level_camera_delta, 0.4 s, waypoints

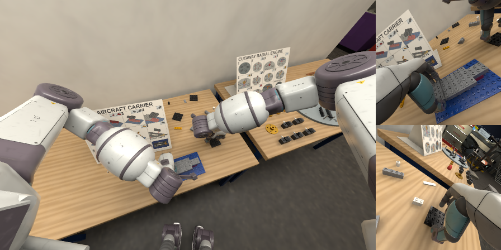R 163 704 395, 0 100 0, 93 0 36, 40, tips 22 17 146, 22 100 147, 8 54 93. L -89 681 207, 0 100 0, 34 0 -94, 57, tips 20 -19 153, 31 -97 155, 6 -97 155. Base. Camera 735, 0 81 58, 100 0 0

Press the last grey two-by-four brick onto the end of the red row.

R500500500500500500501t500500500i500500500m501500500 L499511500500500500485t502470494i500521496m501511498 B500500500
